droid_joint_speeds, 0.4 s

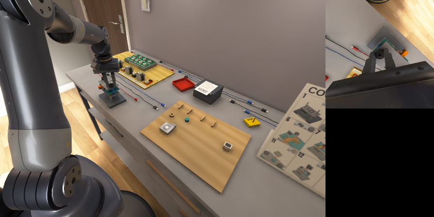R joints -35 34 77 0 69 168, 457 277 123, 0 1 -100, -72 69 0, 23. Torso joints 438. Base. Camera 99 -297 522, 60 44 -67, 58 -81 0

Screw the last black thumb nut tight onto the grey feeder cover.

[0.00, 0.00, 0.00, 0.00, 0.00, 0.01, 0.70, 0.000, 0.000, 0.000, 0.000]
